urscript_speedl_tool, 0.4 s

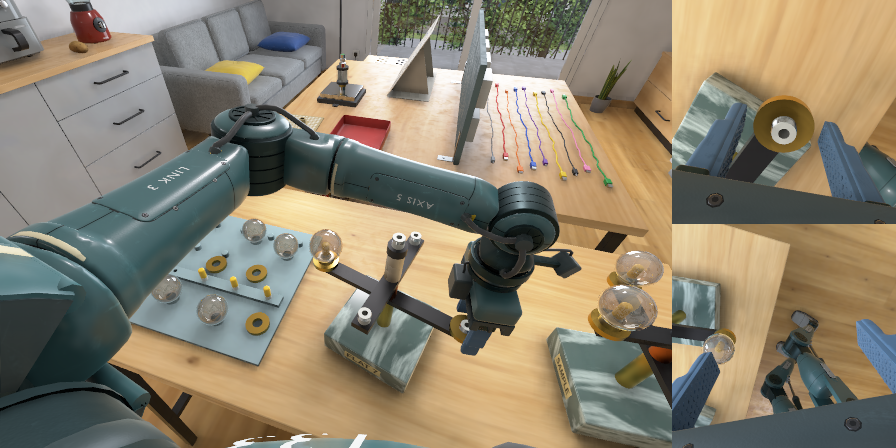R 530 209 -24, 0 100 -1, 18 -1 -98, 110. L 193 434 257, 0 100 -1, -19 -1 -98, 58. Base. Head 28 42. Camera 580, 0 67 74, 100 0 0

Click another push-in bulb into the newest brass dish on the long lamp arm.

speedl(in_tool([0.000, 0.000, 0.000, 0.00, 0.00, 0.00]), a=5) # right
rq_move(0) # right
speedl(in_tool([-0.005, 0.002, -0.053, 0.00, 0.00, 0.00]), a=5) # left
rq_move(120) # left
set_base([0.000, 0.000, 0.000])
set_head([0.00, 0.00])
